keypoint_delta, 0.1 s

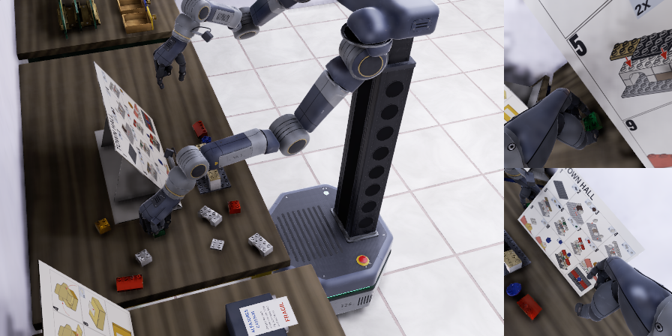R -237 1060 1503, 0 100 0, -80 0 -60, 35, tips 15 12 124, 15 81 126, 6 44 75, -9 40 66, -21 39 59. L -245 1222 1047, 0 100 0, 89 0 46, 17, tips 15 -23 125, 15 -67 126, 6 -44 74, -10 -41 66, -22 -39 60. Base. Camera 1243, 1 69 73, 100 -1 0

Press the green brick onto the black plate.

R500500500503500503496500497t500499500i500500500m499500500r500500500l499500499 L500500500486501493514500508t501487497i502514496m500500497r500500497l501500497 B500500500
